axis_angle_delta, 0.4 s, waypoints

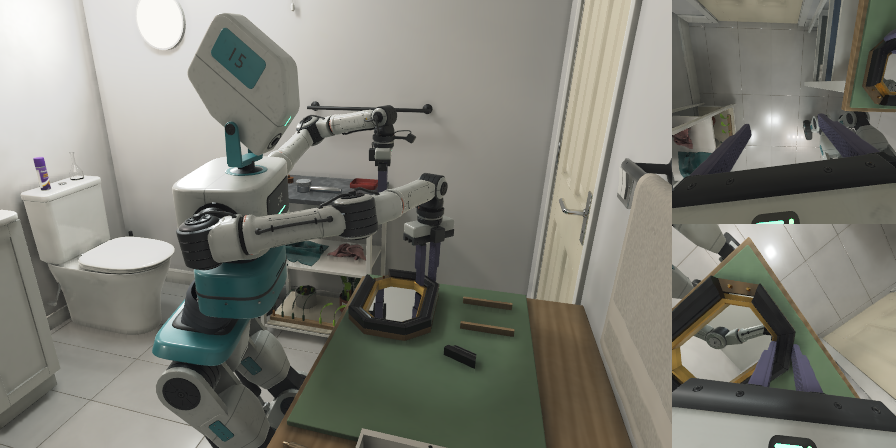R 518 79 54, 0 0 -100, 82 57 0, 29. L 388 380 183, 0 0 -100, 0 -100 0, 124. Base. Camera 422 -1058 642, -12 93 -36, 99 12 -1

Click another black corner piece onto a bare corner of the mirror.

right position: 0.0 0.0 -0.8; rotation: -0.31 0.94 0.16 0.4; gripper: 0.0
left position: 0.2 0.0 -0.1; rotation: -0.23 0.97 0.05 0.2
base: 0.0 0.0 0.0
